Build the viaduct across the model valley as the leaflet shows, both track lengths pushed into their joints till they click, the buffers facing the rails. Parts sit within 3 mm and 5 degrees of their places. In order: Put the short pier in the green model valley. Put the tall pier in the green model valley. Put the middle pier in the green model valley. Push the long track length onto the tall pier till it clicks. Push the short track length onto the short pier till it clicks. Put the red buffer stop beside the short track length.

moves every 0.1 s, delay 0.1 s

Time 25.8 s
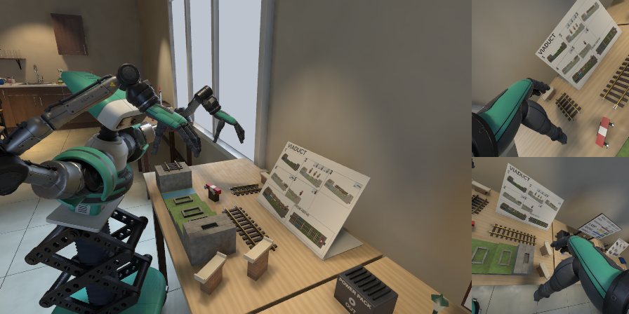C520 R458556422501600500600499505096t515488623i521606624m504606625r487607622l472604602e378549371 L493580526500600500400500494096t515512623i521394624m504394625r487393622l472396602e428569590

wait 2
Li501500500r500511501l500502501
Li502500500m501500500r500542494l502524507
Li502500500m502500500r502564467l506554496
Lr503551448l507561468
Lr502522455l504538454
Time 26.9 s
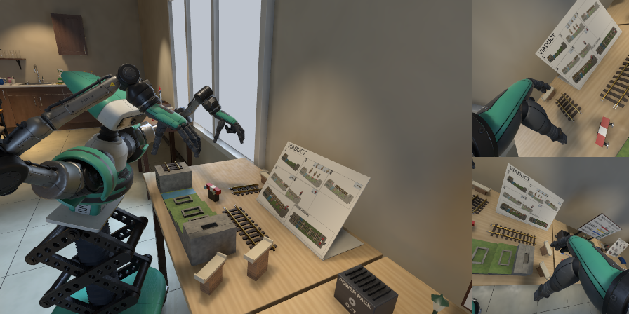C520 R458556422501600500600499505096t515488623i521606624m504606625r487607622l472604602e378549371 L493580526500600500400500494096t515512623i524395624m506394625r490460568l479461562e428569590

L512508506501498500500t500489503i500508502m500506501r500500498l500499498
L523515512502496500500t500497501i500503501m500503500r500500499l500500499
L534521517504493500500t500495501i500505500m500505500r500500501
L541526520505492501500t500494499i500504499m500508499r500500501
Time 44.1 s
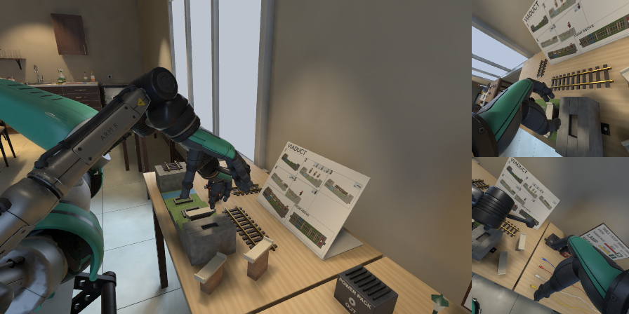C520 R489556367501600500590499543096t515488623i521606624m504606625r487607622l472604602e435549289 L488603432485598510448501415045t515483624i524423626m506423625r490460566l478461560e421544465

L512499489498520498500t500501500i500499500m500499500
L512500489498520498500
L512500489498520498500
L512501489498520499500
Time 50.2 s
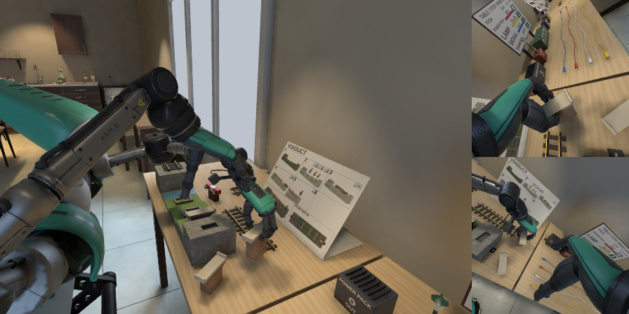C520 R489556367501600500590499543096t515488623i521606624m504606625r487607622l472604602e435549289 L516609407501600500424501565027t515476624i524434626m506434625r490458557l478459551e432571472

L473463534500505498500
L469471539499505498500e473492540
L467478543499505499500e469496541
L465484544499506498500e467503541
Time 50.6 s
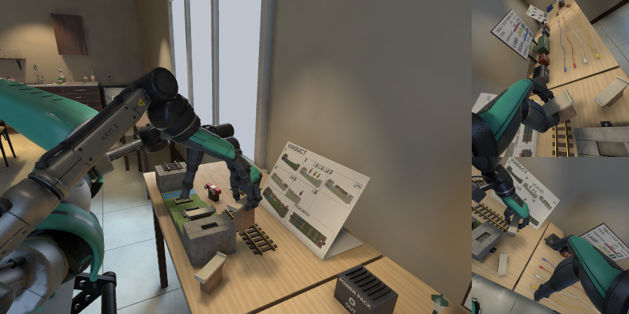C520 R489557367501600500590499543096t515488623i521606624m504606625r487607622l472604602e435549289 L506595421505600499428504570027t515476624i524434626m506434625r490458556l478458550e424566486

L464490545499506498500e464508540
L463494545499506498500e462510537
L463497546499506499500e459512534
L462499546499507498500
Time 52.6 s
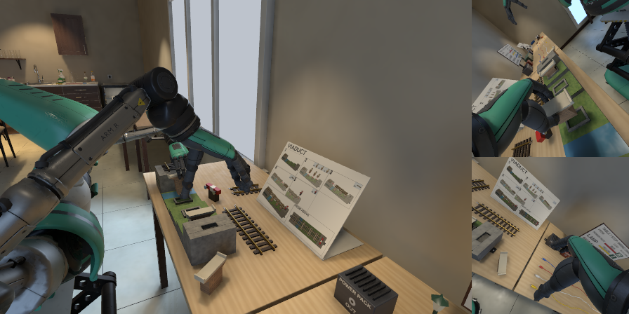C520 R489556367501600500590499543096t515488623i521606624m504606625r487607622l472604602e435549289 L442614505518598487458519589027t515476624i524434626m506434625r490458556l478458550e347587519

L500509500
hold
hold
hold
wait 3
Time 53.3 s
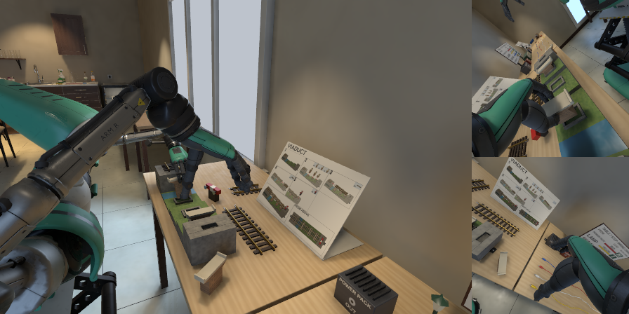C520 R489556367501600500590499543096t515488623i521606624m504606625r487607622l472604602e435549289 L442618505518598487458519589027t515476624i524434626m506434625r490458556l478458550e346587519

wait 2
L499500499
L499502499499500501500
L498505499
L499506499499501501500
L499505500
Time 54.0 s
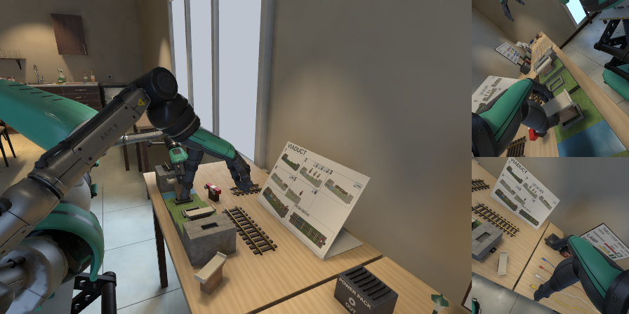C520 R489556367501600500590499543096t515488623i521606624m504606625r487607622l472604602e435549289 L441619505517598487458519589027t515476624i524434626m506434625r490458556l478458550e346587519

L500505500
L498504501
L496502501
L495500501
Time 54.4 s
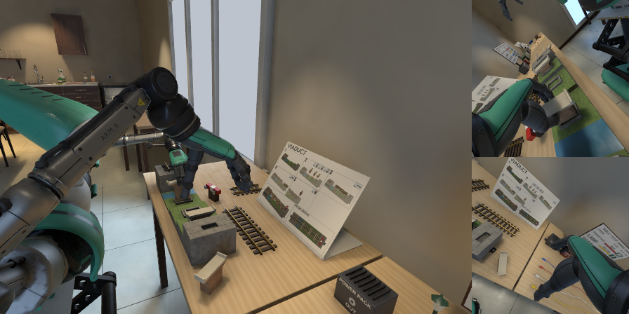C520 R489556367501600500590499543096t515488623i521606624m504606625r487607622l472604602e435549289 L441621505516598486459519589027t515476624i524434626m506434625r490458556l478458550e346587519

L497500500502500502500
L501500498503500505500
L505500496504500506500
L506501496505500506500
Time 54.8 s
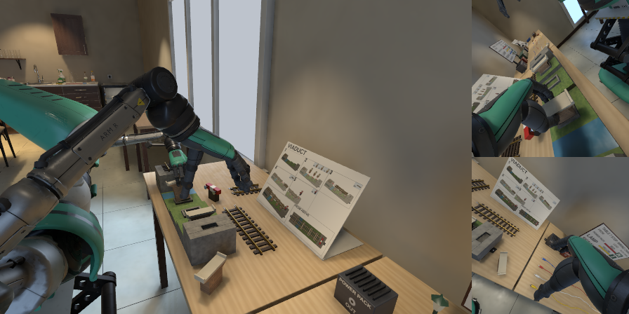C520 R489556367501600500590499543096t515488623i521606624m504606625r487607622l472604602e435549289 L440622505512599489458515590027t515476624i524434626m506434625r490458556l478458550e346587519

L506501496505500506500e511498503
L505500496505500506500e513497503
L505500496504500506500e514496503
L506502496504500506500e514498503
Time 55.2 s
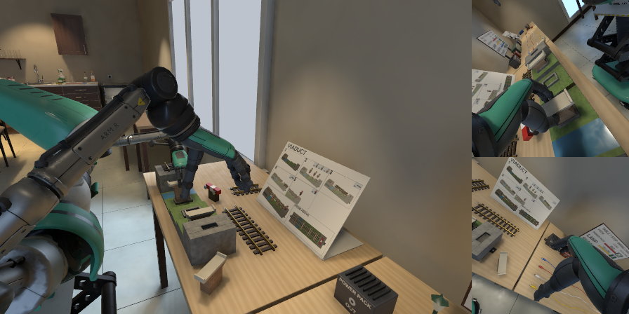C520 R489556367501600500590499543096t515488623i521606624m504606625r487607622l472604602e435549289 L442622504504600496457506590027t515476624i524434626m506434625r490458556l478458550e351587520

L505502497504499505500e512500502
L503503498
L501502499500500501500
hold
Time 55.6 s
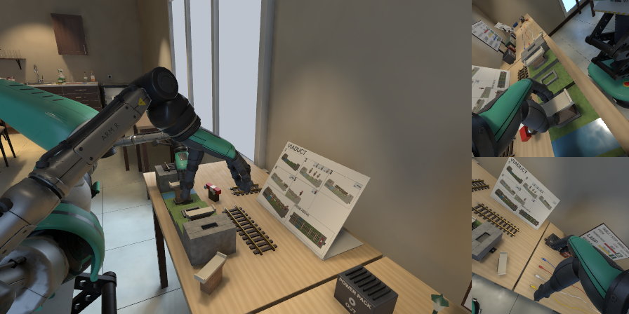C520 R489556367501600500590499543096t515488623i521606624m504606625r487607622l472604602e435549289 L444624503498600500456500590027t515476624i524434626m506434625r490458556l478458550e356587520

hold
L500500500
hold
Lt502485496m500506498r500499500
Lt501494499i500503499m500503499
Lt500501500i500499500m500499500r500501500
Lt500501500r500501500
Lt500501500i500498500m500498500
Lt500502500i500498500m500498500
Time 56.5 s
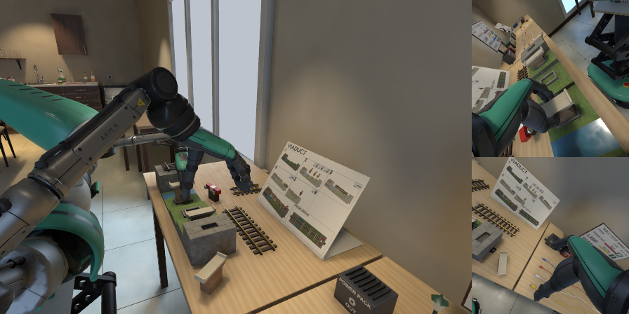C520 R489556367501600500590499543096t515488623i521606624m504606625r487607622l472604602e435549289 L444624503498600499457500590031t515478624i524432626m506432625r490458556l478458550e356587520

L500499500t500504500i500495500m500495500
L500495500t500505500i500494500m500494500r500501502l500501501
L500490500t500502500r500501506l501502505
L499484499r500501505l501503505
L499480499l501501506
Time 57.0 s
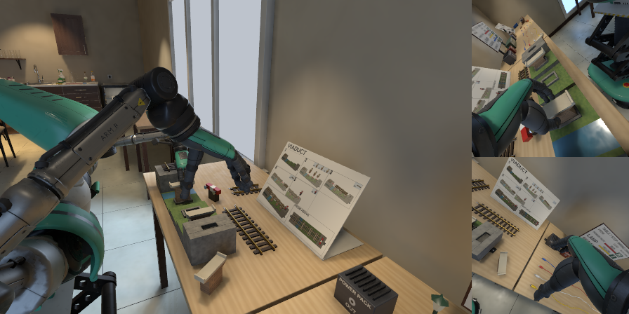C520 R489556367501600500590499543096t515488623i521606624m504606625r487607622l472604602e435549289 L444621503498600499457500590041t515482624i524426626m506426625r490459560l478460553e356587520

L500482500r500500502
L500486500r500500502l500500503
L500492500r500500502
Lr500500502l500500502
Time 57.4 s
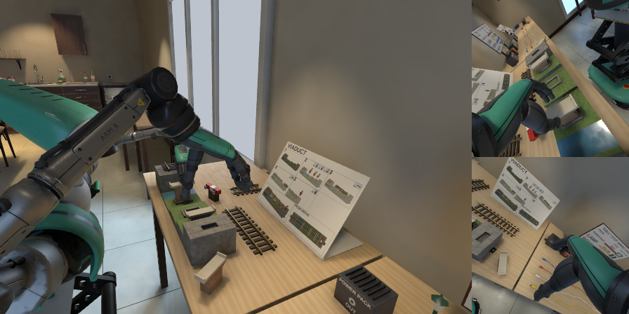C520 R489556367501600500590499543096t515488623i521606624m504606625r487607622l472604602e435549289 L444615503498600499456500590041t515481624i524425626m506425625r490459563l479461558e357586521

Lr500500502
Lr500500502
hold
L501498496
L505496487500499500500
L510492475500498500500t500501500i500499500m500499500
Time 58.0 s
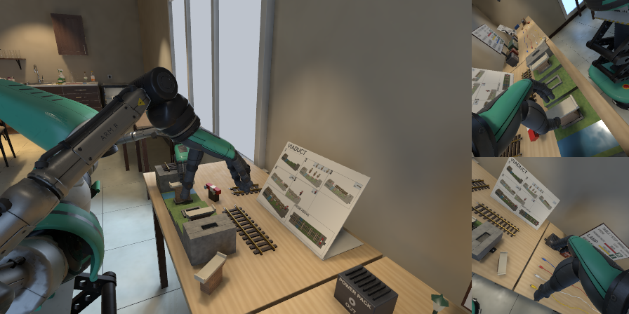C520 R489556367501600500590499543096t515488623i521606624m504606625r487607622l472604602e435549289 L444614502498600499457500590041t515481624i524425626m506425625r490459566l478461560e357586521

L515489461500497500500
L518486452500496500500i500499500m500499500
L519485448501496500500i500499500m500499500e522493501
L519485447500495500500t500501500i500499500m500499500e525491500
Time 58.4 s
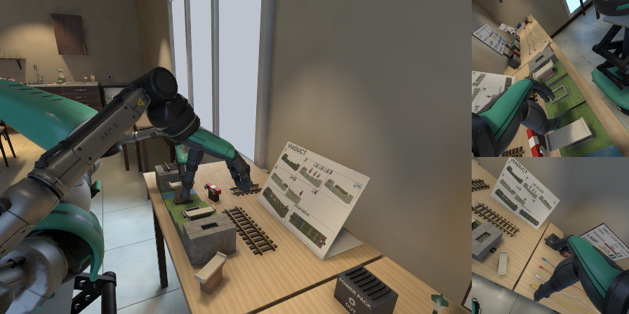C520 R489556367501600500590499543096t515488623i521606624m504606625r487607622l472604602e435549289 L449610488498600499453500588043t515482624i524425626m506424625r490459566l478461560e363585521

L520486447500495499500m500499500e527491499
L520488446500495499500t500502500i500499500m500499500e532491497
L520490446500494499500t500501500m500499500e534490495
L520491446500493500500t500501500i500499500m500499500e536490493
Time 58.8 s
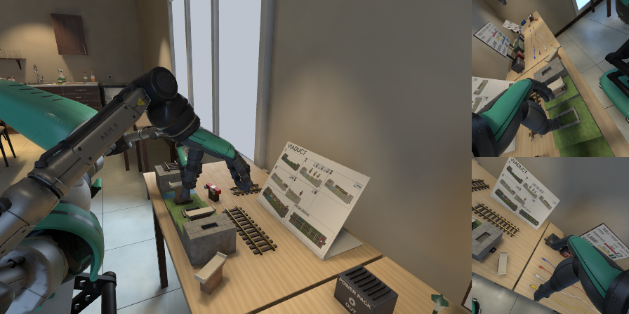C520 R489556367501600500590499543096t515488623i521606624m504606625r487607622l472604602e435549289 L457605467498600500447499585044t515483624i524424626m506423625r490459566l478461560e375581520

L519494446500492500500t500501500i500499500e536489491
L519498446500492499500i500498500m500499500e537489488
L519503446500491499500t500501500e537487485
L520505446500490499500t500501500m500499500e538487482
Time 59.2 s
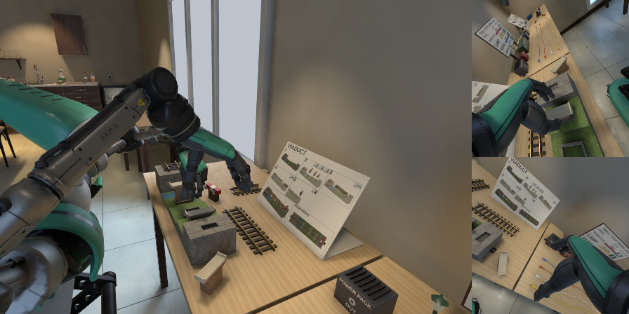C520 R489557367501600500590499543096t515488623i521606624m504606625r487607622l472604602e435549289 L464603444498600500439499579047t515484624i524422626m506422625r490459566l478461560e390577516

L520509446500489499500t500501500m500499500e540487477
L521511447500488499500e540487473
L522512447500488499500e539485469
L522514448500489499500
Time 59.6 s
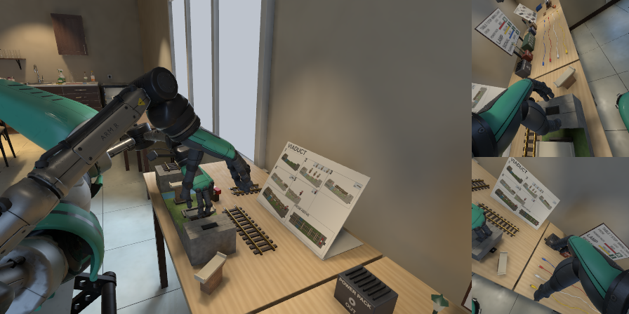C520 R489556367501600500590499543096t515488623i521606624m504606625r487607622l472604602e435549289 L472605422499600500428499569049t515485624i524421626m506421625r490459566l478461560e406571506

L523516449500490499500
L523517452500490499500
L521520457500491498500
L517521467500494498500e521500470
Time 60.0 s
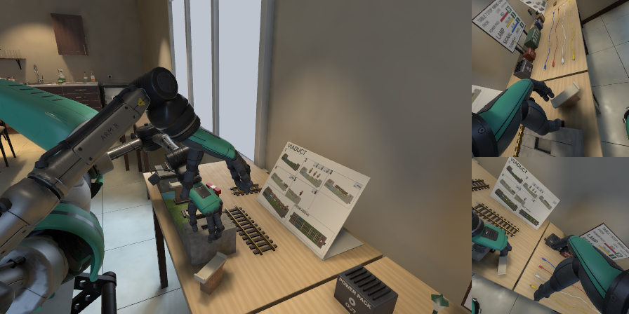C520 R489556367501600500590499543096t515488623i521606624m504606625r487607622l472604602e435549289 L480612401499600500419499558049t515485624i524421626m506421625r490459566l478461560e421567490

L510521482500496499500
L505516494
L501510499
hold
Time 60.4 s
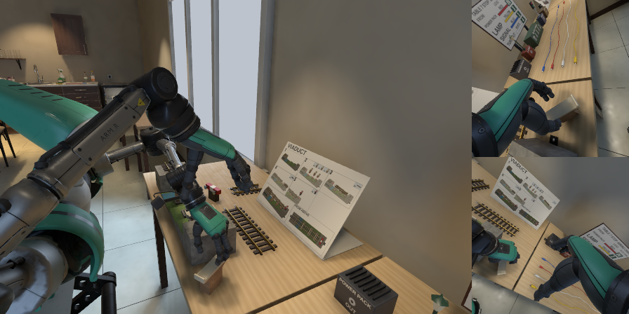C520 R489556367501600500590499543096t515488623i521606624m504606625r487607622l472604602e435549289 L485619391500600500415500553049t515485624i524421626m506421625r490459566l478461560e427568481

L500501500
hold
hold
L500500501
hold
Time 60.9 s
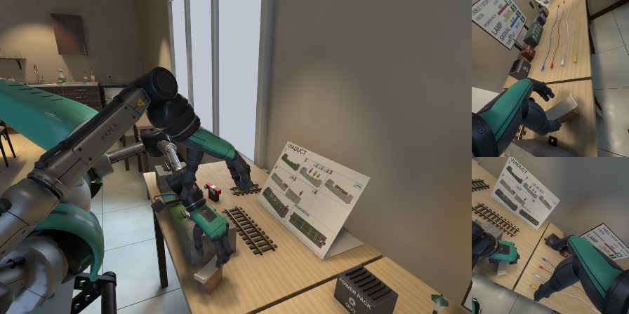C520 R489556367501600500590499543096t515488623i521606624m504606625r487607622l472604602e435549289 L485621391500600500415500553049t515485624i524421626m506421625r490459566l478461560e427569481

hold
L501506500500501500500
L503513500
L503518500
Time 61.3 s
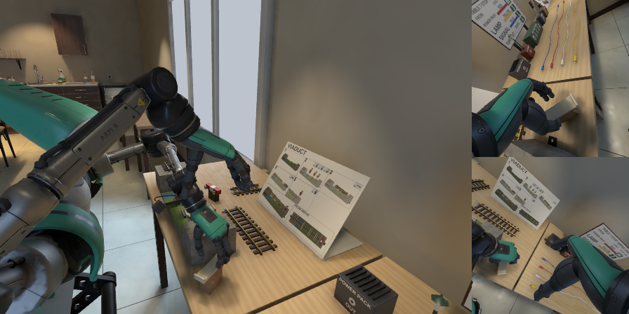C520 R489556367501600500590499543096t515488623i521606624m504606625r487607622l472604602e435549289 L485622392500600500416500554049t515485624i524421626m506421625r490459566l478461560e427569481

L502519500t500498500i500503500m500503500
L500518500t500495500
L500515500t500498500m500502500
L499509500t500494499i500503499m500503499l501500499
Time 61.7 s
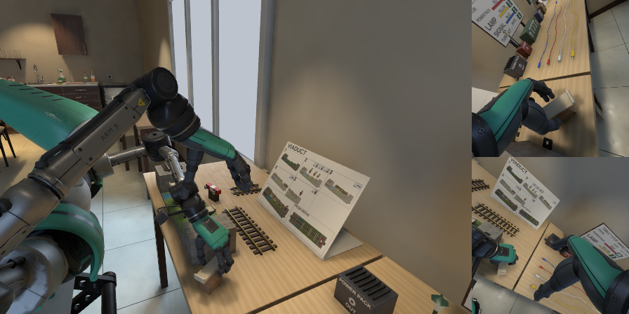C520 R489556367501600500590499543096t515488623i521606624m504606625r487607622l472604602e435549289 L486630391500600500416500554044t515482624i524424626m506424625r490459566l478461560e428573481

Lt500501500i500500499m500500499l501500500
Lt500501500i500499500m500499500
Lt500499501i500502501m500502501
Lt500496500i500504500m500504500
Lt500495500i500505500m500505500
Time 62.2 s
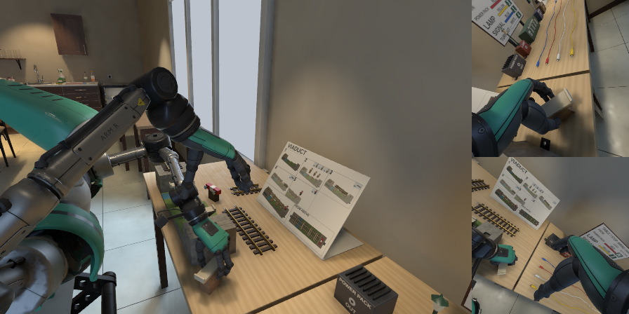C520 R489556367501600500590499543096t515488623i521606624m504606625r487607622l472604602e435549289 L486631391500600500416500554041t515481625i524425626m506425625r490459566l479461560e429574481

Lt500495500i500506500m500505500
Lt500496500m500504500
Lt500496500i500505500m500505500
Lt500501500i500501500m500505500
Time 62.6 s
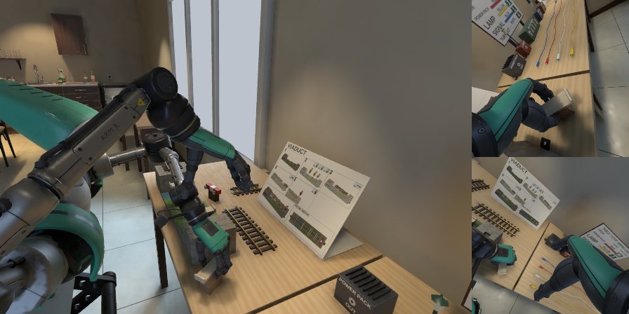C520 R489556367501600500590499543096t515488623i521606624m504606625r487607622l472604602e435549289 L486631391500600500416500554030t515476625i524431626m506431625r490459566l479461560e429574481

Lt500496499i500503499m500501499
Lt501489497i499505498m500503498r500500498l500500498
L500500500t502481495i499508498m500505497r500500497
Lt502482495i499508498m500507498l500500497
Li499509498r500500497
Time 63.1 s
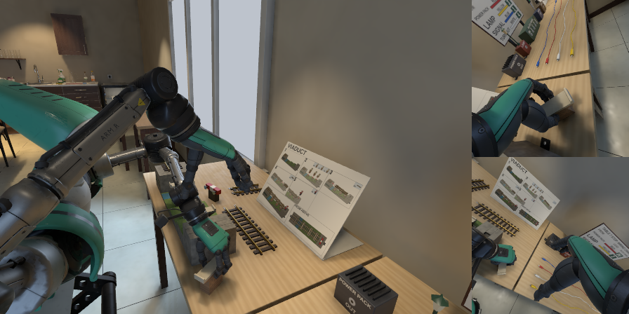C520 R489556367501600500590499543096t515488623i521606624m504606625r487607622l472604602e435549289 L486632392500600500416500554028t515475624i524432625m506432625r490459564l479461558e429574481

Lt501484496r500500497l501500498
Ll501499498
Lr500500497l501499498
Ll500500498
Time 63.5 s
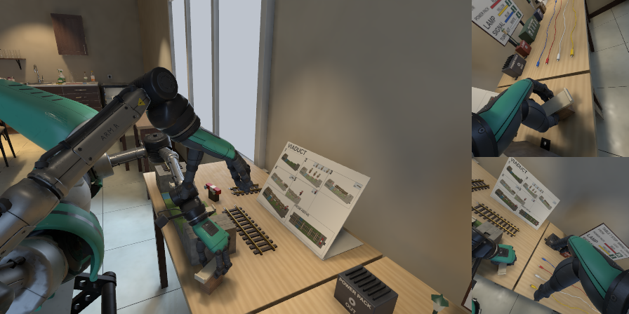C520 R489556367501600500590499543096t515488623i521606624m504606625r487607622l472604602e435549289 L486631391500600500416500554027t515474624i524432625m507432625r490459561l479460556e429574481

L500494500e499494499
L500485500t502484496r500499497l500500498
L499471501
L497460504500501500500
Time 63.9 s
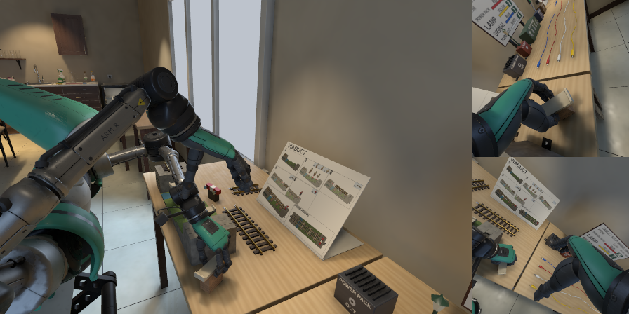C520 R489556367501600500590499543096t515488623i521606624m504606625r487607622l472604602e434549289 L486629391500600500416500554027t515474624i524432625m507432625r490459558l479460553e428572481

L496451509500502499500r499499499l500499499e490480507
L493448516500503499500e485479513
L489451525500505498500
L485458534499507497500
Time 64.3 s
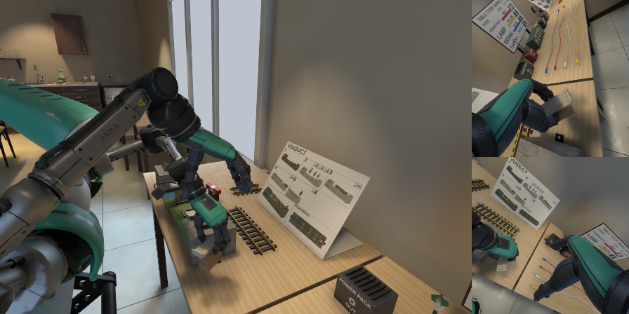C520 R489557367501600500590499543096t515488623i521606624m504606625r487607622l472604602e435549289 L484611395501600500417501555027t515474624i524432625m507432625r490458556l478459552e424565484

L482467543499509497500
L480476548499510497500
L479484551500510497500e461510538
L478490553499510497500
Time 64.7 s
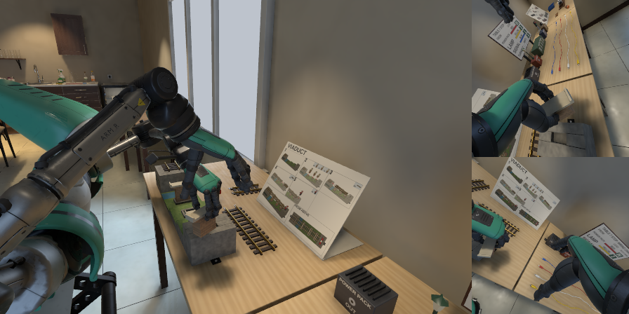C520 R489556367501600501590499543096t515488623i521606624m504606625r487607622l472604602e435549289 L478597411506600498424506564027t515474624i524432625m507432625r490458556l478459552e413566498

L478493554499510497500
L479497555499510497500
L479501554499511496500e454523524
L479505554498511496500e451521520
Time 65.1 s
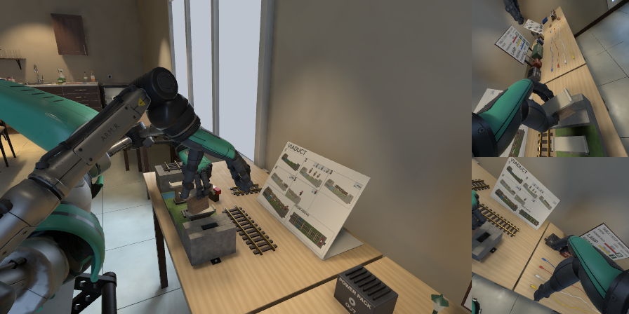C520 R489556367501600500590499543096t515488623i521606624m504606625r487607622l472604602e435549289 L470594433511599496434510574027t515474624i524432625m507432625r490458556l478459552e396573513

L480509554498511497500e453519515
L481513555498511498500e456520511
L482518553498511498500e459518507
L484525550498510497500
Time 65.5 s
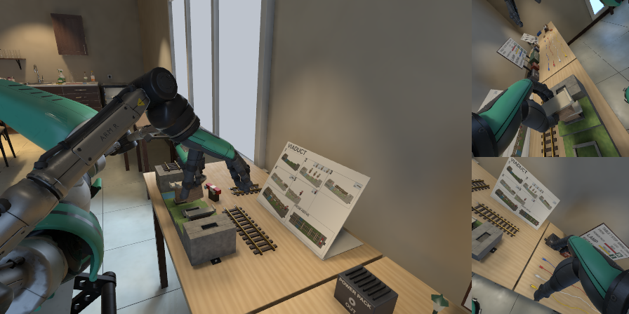C520 R489557367501600500590499543096t515488623i521606624m504606625r487607622l472604602e435549289 L462598458516598491448516584027t515474624i524432625m507432625r490458556l478459552e373583520

L486532541499508498500
L490537528499506499500
L495535516t503484496m499508497r500499499l500499499
L499528507500502500500
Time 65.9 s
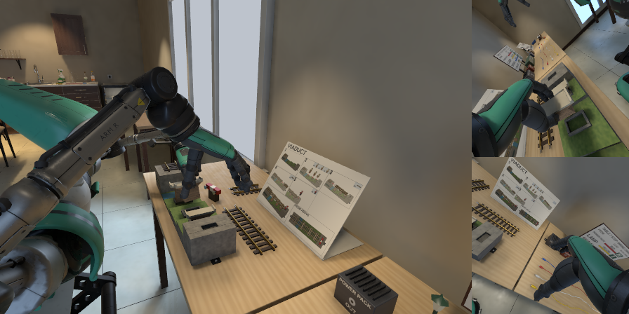C520 R489556367501600500590499543096t515488623i521606624m504606625r487607622l472604602e435549289 L457609471518598487457519588027t515474624i524432625m507432625r490458556l478459552e364587521

L500517502
L499509500
hold
hold
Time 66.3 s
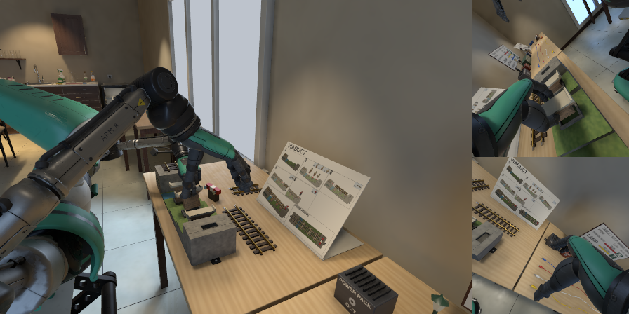C520 R489556367501600500590499543096t515488623i521606624m504606625r487607622l472604602e435549289 L457617473518598487459519589027t516474624i524432625m506432625r490457555l478458551e362590521

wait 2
L501501500t500484496
L501503500
L502505500500501501500
L502505501
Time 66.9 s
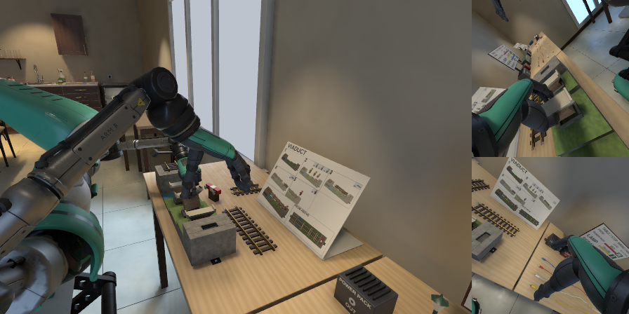C520 R489556367501600500590499543096t515488623i521606624m504606625r487607622l472604602e435549289 L457618473517598487459519589027t515474624i524432625m506432625r490457555l478458551e362590521

L501505501501501500500
L500505500501501500500
L500505500
L498504500
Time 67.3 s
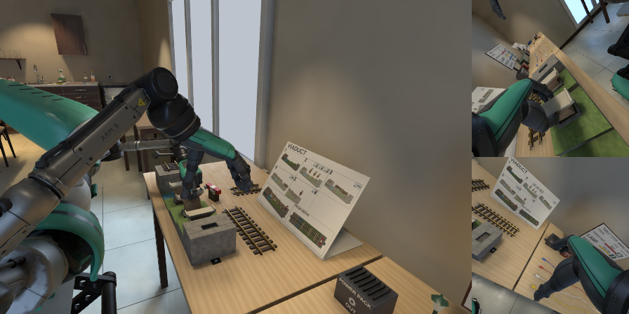C520 R489556367501600500590499543096t515488623i521606624m504606625r487607622l472604602e435549289 L458621474517598488460518590027t515475624i524433625m506432625r490457555l478458551e363590521

L496501501
L494500501
L498500500502500502500
L502501498504500506500
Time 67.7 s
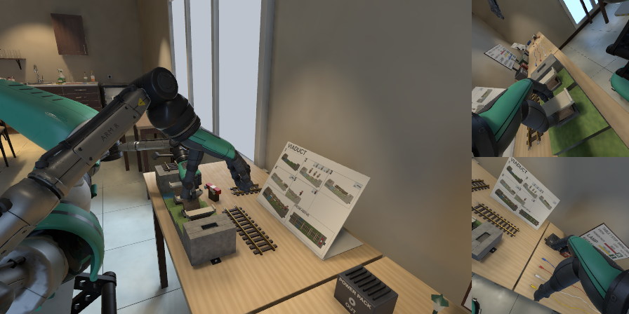C520 R489556367501600500590499543096t515488623i521606624m504606625r487607622l472604602e435549289 L457622474516598488460518590027t515475624i524433625m506433625r490457555l478458551e362591521

L505501497505500508500
L506502497506500508500
L506502497506500508500e520494500
L505502496506500508500
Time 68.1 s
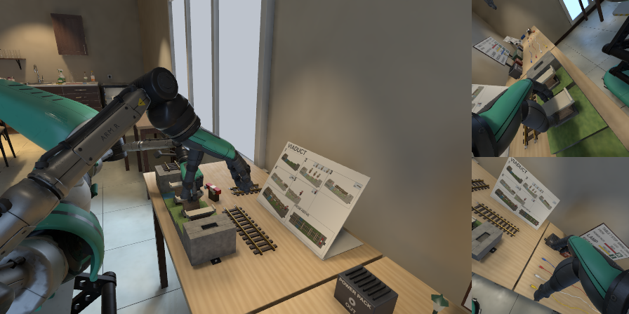C520 R489557367501600500590499543096t515488623i521606624m504606625r487607622l472604602e435549289 L458623473506600495459507591027t515475624i524433625m506433625r490457555l478458551e371590521

L505502497505500506500
L503503498503500504500
L501503499
hold
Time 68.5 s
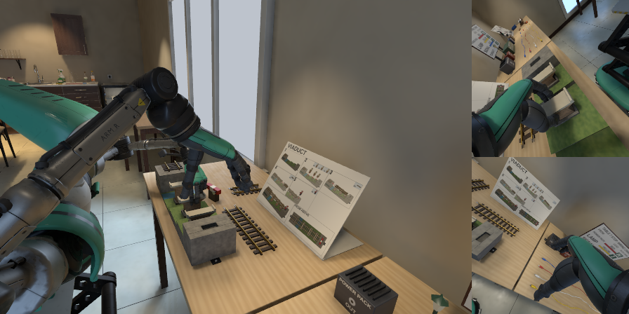C520 R489556367501600500590499543096t515488623i521606624m504606625r487607622l472604602e435549289 L459624472499600500458499591027t515475624i524433625m506433625r490457555l478458551e375589520

L500501500
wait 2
Lt500488498i499506499m500505499
L500500500t500497500i500502500m500501500
Lt500501500i500499500m500499500
Lt500501500i500499500m500499500
Lt500502500i500498500m500498500
L500499500t500502500i500497500m500497500
L500495500t500504500i500495500m500495500r500501502l500501501
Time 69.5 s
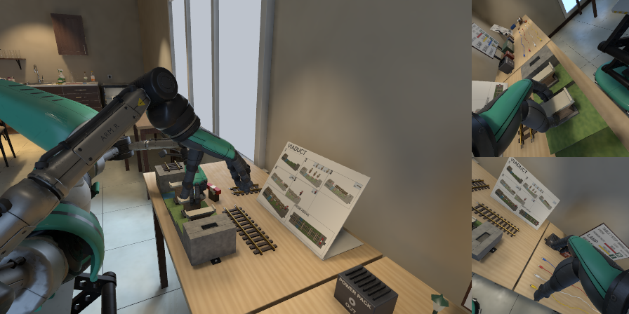C520 R489556367501600500590499543096t515488623i521606624m504606625r487607622l472604602e435549289 L460624472498600500458499591031t515477625i524431626m506431625r490457555l478458551e375589520

L500489500r500501504l501502503
L500484500r500502507l501502506
L499480500l500501504
L499482500
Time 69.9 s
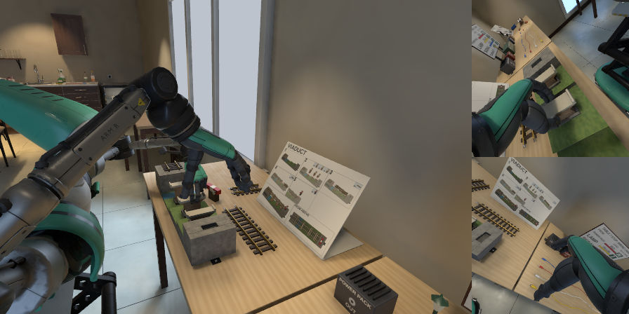C520 R489556367501600500590499543096t515488623i521606624m504606625r487607622l472604602e435549289 L460620472499600500458499591040t515481625i524426626m506426625r490459561l479460555e376587520

L500487499r500500502l500500502
L500493499r500500502
Lr500500502
Lm500499500r500500502l501500501
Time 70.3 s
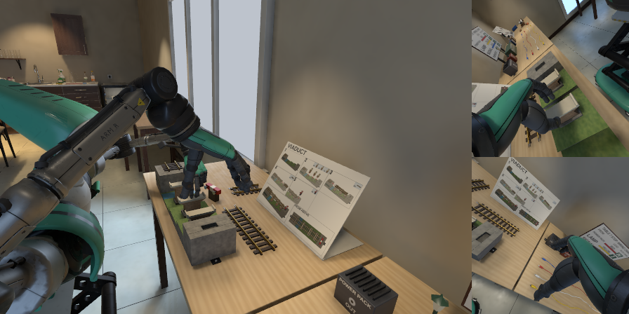C520 R489556367501600500590499543096t515488623i521606624m504606625r487607622l472604602e435549289 L460615472499600500458499591040t515481625i524426626m506426625r490459564l478460557e377586520

Lr500500502
Ll500500501
Lt500501500i500498500m500501500
Lt500508501i498490501m499509496
Lt500518501i496479501m499524479
Lt500526499i493474499m500530459l501501501
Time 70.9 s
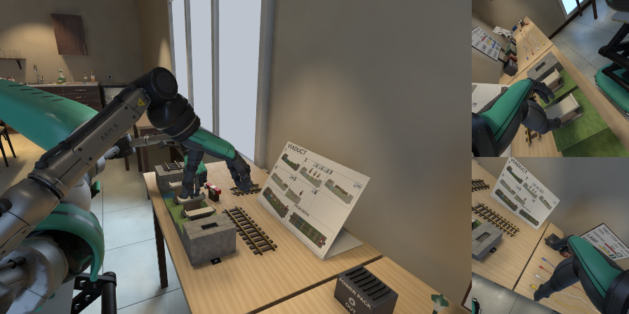C520 R489556367501600500590499543096t515488623i521606624m504606625r487607622l472604602e435549289 L460615472499600500458499591045t515485625i523420626m506431622r490460566l478460559e377586520

Lt500524497i494480497m501521460
Li495489497m501505475
Lm501502491
Lt500502500m500500495
